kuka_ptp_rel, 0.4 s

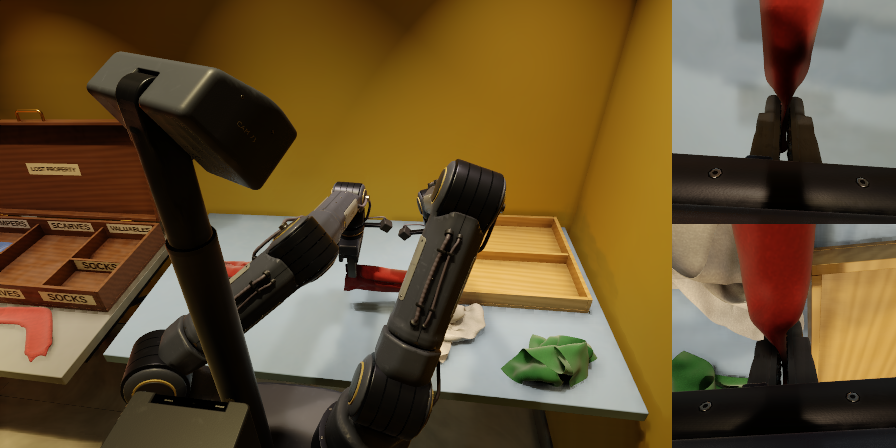R joints 2 30 -4 93 -35 59 -76, 489 -324 902, 0 -20 -98, 100 -1 0, 4. L joints -67 75 -69 73 -132 -76 95, 490 -80 902, 0 0 -100, -100 0 0, 5. Torso joints 465. Base. Camera -358 -228 1634, 81 17 -56, 16 -98 -7

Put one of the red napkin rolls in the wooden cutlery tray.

R: GRIP(4.2)
SET_base({forward 0.0, left -14.6, turn_left 0.01})
